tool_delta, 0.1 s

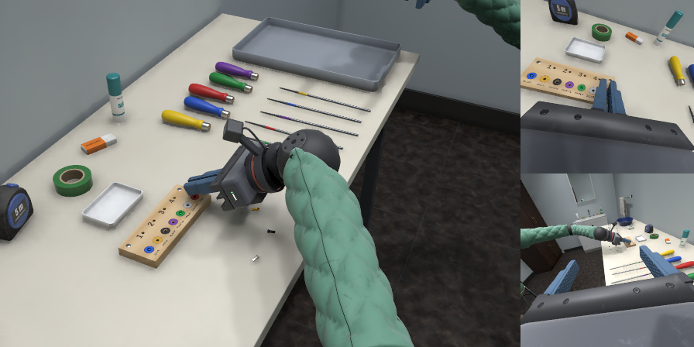R 242 424 1090, -50 7 -86, -87 -2 50, 110. L -94 608 753, -81 49 33, 37 0 93, 5. Camera 647, 1 61 79, 100 -1 0

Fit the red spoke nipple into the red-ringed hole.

R500500500 L498500503500500500495
